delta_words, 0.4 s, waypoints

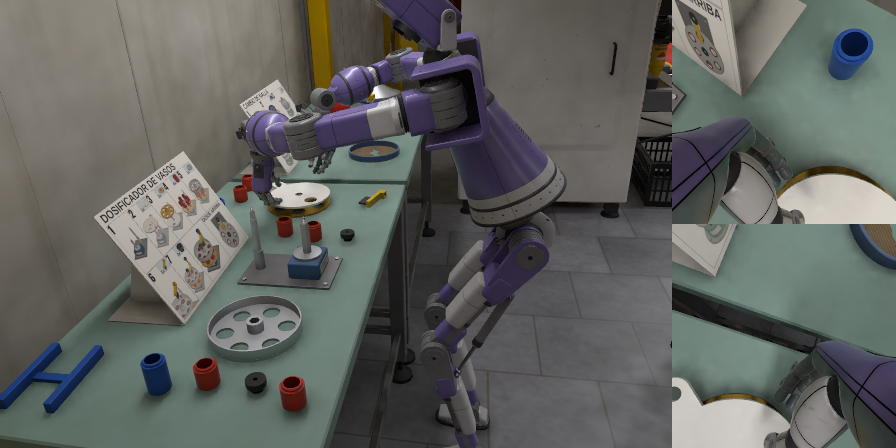R -119 624 1750, -36 71 -61, 35 71 61, 31, tips 15 24 125, 23 70 126, 6 70 126, -10 40 66. L -232 624 1559, 36 70 61, 36 -71 60, 33, tips 15 -22 124, 21 -70 126, 4 -70 125, -12 -70 122. Base. Camera 713, -3 43 90, 100 8 0

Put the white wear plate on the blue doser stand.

R down 10 tipaway 0 close 9t500506499i500495499m500495499r500500500 L down 9 ccw 1 close 7t500497500i500503500m500503500r500502500 B500500500
